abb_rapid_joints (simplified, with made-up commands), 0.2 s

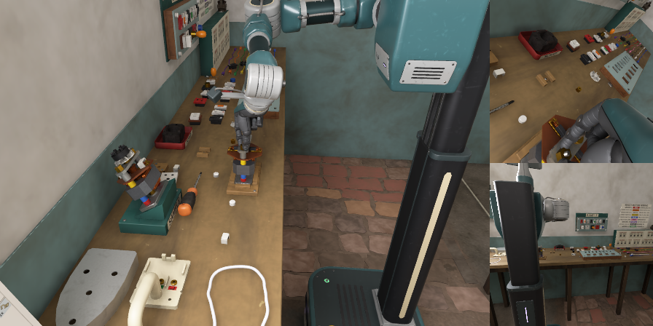R joints 86 -2 -104 94 -104 113 -13, 430 83 934, 0 0 -100, 33 -94 0, 2, tips 15 35 124, 22 58 125, 6 45 62, -10 43 56, -22 42 51. Torso joints 735. Base. Camera 347 924 1375, 8 -86 -51, -100 -10 0
MoveAbsJ [85.6,-1.8,-103.6,94.3,-103.7,113.0,-12.8], v10, fine, tool0;
g_MoveTo 1.7;
Set_thumb [14.7,34.9,123.9];
Set_index [21.6,58.0,125.3];
Set_middle [6.5,45.3,62.3];
Set_ring [-9.9,43.5,55.5];
Set_little [-22.0,42.2,50.6];
Set_torso [734.8];
Set_base [0.0,0.0,0.0];

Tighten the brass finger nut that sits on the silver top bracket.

MoveAbsJ [85.9,-1.7,-103.9,94.8,-104.3,112.4,-14.1], v10, fine, tool0;
g_MoveTo 0.9;
Set_thumb [13.0,34.3,124.0];
Set_index [17.5,58.6,125.3];
Set_middle [6.4,45.3,62.2];
Set_ring [-10.1,43.7,55.3];
Set_little [-21.6,42.2,50.6];
